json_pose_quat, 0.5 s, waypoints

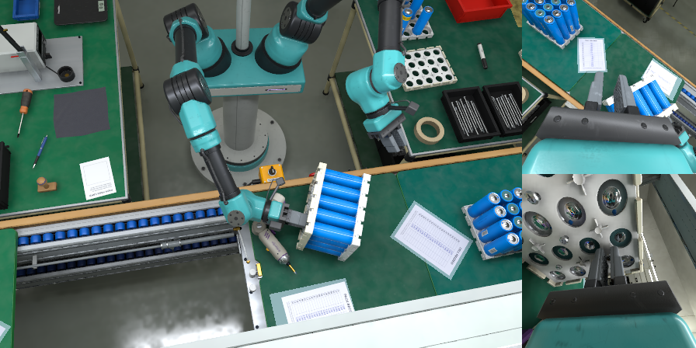R 775 110 989, 34 94 1, 9 -4 100, 9. L 653 353 1216, 68 48 -55, 58 -82 1, 20. Camera 1180 -141 2257, -41 10 -91, 10 99 7
{"right": {"position": [0.775, 0.110, 0.989], "rotation": [0.091, 0.156, 0.687, 0.704], "gripper": 0.009}, "left": {"position": [0.653, 0.353, 1.216], "rotation": [0.140, -0.839, -0.270, -0.452], "gripper": 0.020}}

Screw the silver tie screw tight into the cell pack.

{"right": {"position": [0.775, 0.110, 0.988], "rotation": [0.197, 0.053, 0.703, 0.681], "gripper": 0.014}, "left": {"rotation": [0.143, -0.837, -0.276, -0.450]}}
